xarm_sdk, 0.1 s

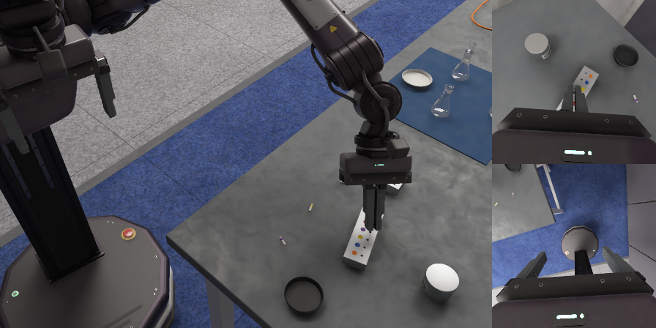R 373 51 294, 0 0 -100, 0 -100 0, 110. L 623 436 47, 48 -31 -82, -54 -84 0, 3. Camera 896 -31 715, -56 40 -72, 58 81 0
right.set_servo_cartesian([372.6, 51.4, 293.8, 179.9, 0.1, 0.0])
right.set_gripper_position(850)
left.set_servo_cartesian([622.7, 436.0, 47.4, 179.8, -34.9, -32.6])
left.set_gripper_position(20)

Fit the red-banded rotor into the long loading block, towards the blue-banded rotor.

right.set_servo_cartesian([372.5, 51.4, 293.9, 179.9, 0.0, 0.0])
left.set_servo_cartesian([622.4, 435.6, 44.1, 179.8, -34.9, -32.7])
left.set_gripper_position(0)
